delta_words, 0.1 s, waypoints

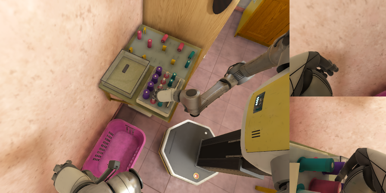R 103 838 368, -21 71 68, -97 -4 -25, 16, tips 15 28 135, 16 72 136, 7 48 68, -12 47 60. L -179 570 -40, 0 100 0, 94 0 -35, 104, tips 9 10 133, 25 -112 135, 6 -113 135, -11 -113 131. Base. Camera 950, 3 93 37, 100 -3 0

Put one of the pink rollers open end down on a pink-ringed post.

R up 5 near 1 tipaway 0 open 2t500499499i500501500m500500500r500500500 L right 0 tipaway 0 B500500501
